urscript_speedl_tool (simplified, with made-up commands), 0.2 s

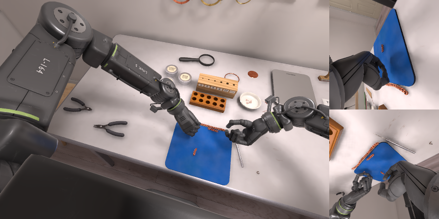R 199 483 235, -98 8 18, 0 91 -42, 2, tips 14 28 91, 15 50 92, 5 37 62, -8 33 56, -18 33 50. L 109 561 279, 53 82 22, -33 -4 94, 0, tips 14 -34 91, 16 -43 92, 5 -37 58, -8 -35 51, -18 -34 46. Camera 1325, 0 84 54, 100 0 0

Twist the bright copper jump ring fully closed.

right: speedl(in_tool([0.000, 0.000, 0.000, 0.00, 0.00, 0.00]), a=5)
right: rq_move(248)
right: set_thumb([0.000, 0.000, 0.000])
right: set_index([0.000, 0.000, 0.000])
right: set_middle([0.000, 0.000, 0.000])
right: set_ring([0.000, 0.000, 0.000])
right: set_little([0.000, 0.000, 0.000])
left: speedl(in_tool([-0.005, -0.004, -0.002, 0.00, 0.00, 0.00]), a=5)
left: rq_move(255)
left: set_thumb([0.000, 0.000, 0.000])
left: set_index([0.000, 0.000, 0.000])
left: set_middle([0.000, 0.000, 0.000])
left: set_ring([0.000, 0.000, 0.000])
left: set_little([0.000, 0.000, 0.000])
